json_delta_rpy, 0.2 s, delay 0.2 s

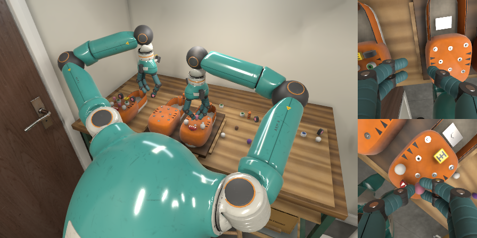R 367 69 155, 0 0 -100, 86 -51 0, 6, tips 0 -11 145, 12 11 146, -12 12 147. L 378 311 183, -1 0 -100, 1 -100 0, 30, tips 0 24 145, 12 -23 146, -12 -23 146. Base. Camera -213 -284 678, 62 47 -62, 58 -81 -3

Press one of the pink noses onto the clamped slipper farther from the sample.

{"right": {"position": {"x": 1.0, "y": 2.8, "z": -11.9}, "grip": 0.00, "thumb": {"thumb_x": 0.0, "thumb_y": 2.8, "thumb_z": -1.1}, "index": {"index_x": 0.0, "index_y": -1.0, "index_z": 0.0}, "middle": {"middle_x": 0.0, "middle_y": -1.0, "middle_z": -1.0}}}
